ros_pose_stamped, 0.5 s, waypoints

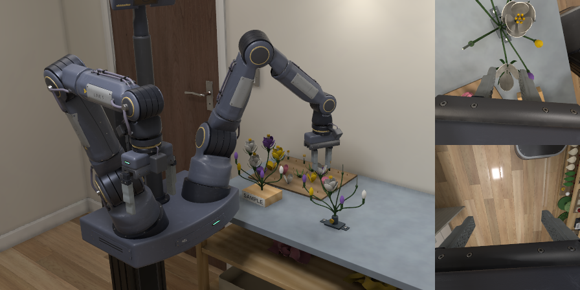R 359 -338 415, 0 0 -100, 0 100 0, 110. L 303 461 204, 0 0 -100, -50 -87 0, 37. Base. Camera 1239 -1063 973, -63 68 -36, 74 67 -4
right_pose: {position: {x: 0.3588, y: -0.3376, z: 0.4154}, orientation: {x: -0.001, y: -1.000, z: -0.001, w: 0.001}}
right_gripper: {position: 0.1100}
left_pose: {position: {x: 0.3030, y: 0.4611, z: 0.2041}, orientation: {x: -0.966, y: 0.257, z: -0.001, w: 0.000}}
left_gripper: {position: 0.0373}
base: {forward: 0.0000, left: 0.0000, turn_left: 0.000}

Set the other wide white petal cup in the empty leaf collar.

right_pose: {position: {x: 0.3586, y: -0.3372, z: 0.4155}, orientation: {x: -0.001, y: -1.000, z: -0.001, w: 0.000}}
left_pose: {position: {x: 0.3030, y: 0.4612, z: 0.2042}, orientation: {x: -0.966, y: 0.259, z: 0.000, w: -0.003}}
left_gripper: {position: 0.0552}
base: {forward: 0.0001, left: -0.0002, turn_left: 0.000}
